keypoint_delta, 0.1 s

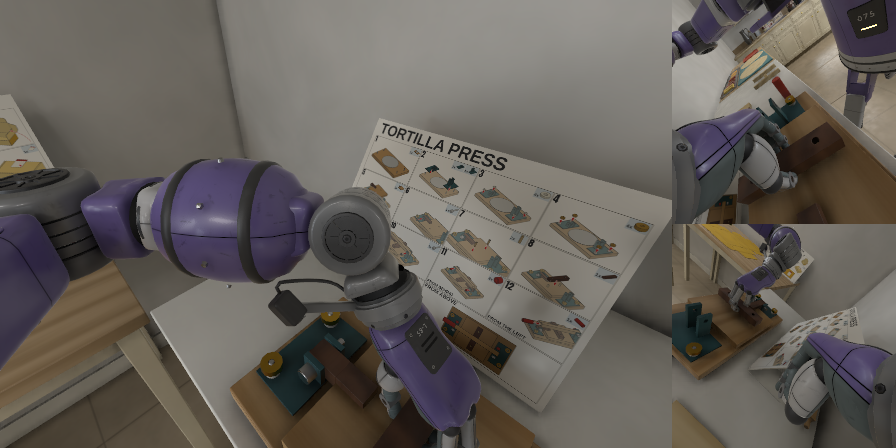R 377 261 174, 0 100 -1, -84 0 54, 0, tips 21 44 80, 18 46 124, 6 43 74, -10 40 67. L 81 357 132, 1 100 -1, -71 1 70, 29, tips 15 -25 124, 23 -68 125, 7 -68 126, -10 -42 56. Base. Camera 443, 0 59 81, 100 0 0

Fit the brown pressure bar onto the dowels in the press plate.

R500500500t500500500i500501501m500500500r500500500 L500504500511500489489500510t502480494i499509498m499511496r500500501 B500500500
